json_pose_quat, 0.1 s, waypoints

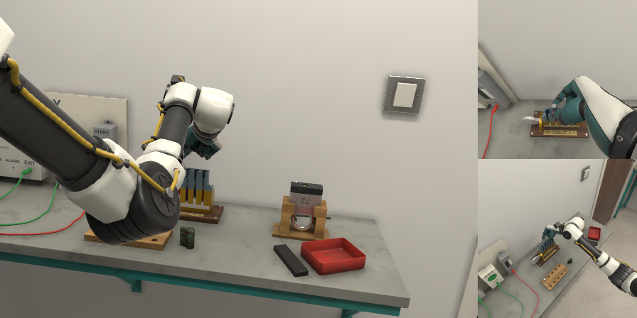R 610 -356 154, 25 55 -80, 91 -41 0, 1, tips 15 36 124, 16 58 125, 7 45 63, -10 43 56, -22 42 51. Base. Camera -321 -466 441, 96 -3 -29, -1 -100 7
{"arm": {"position": [0.610, -0.356, 0.154], "rotation": [0.175, -0.795, -0.515, -0.268], "gripper": 0.001, "thumb": [0.015, 0.036, 0.124], "index": [0.016, 0.058, 0.125], "middle": [0.007, 0.045, 0.063], "ring": [-0.010, 0.043, 0.056], "little": [-0.022, 0.042, 0.051]}, "base": [0.000, 0.000, 0.000]}

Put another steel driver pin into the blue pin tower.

{"arm": {"position": [0.608, -0.358, 0.152], "thumb": [0.016, 0.046, 0.121], "index": [0.018, 0.047, 0.122], "middle": [0.007, 0.044, 0.064], "ring": [-0.011, 0.043, 0.056]}, "base": [0.000, 0.001, 0.001]}
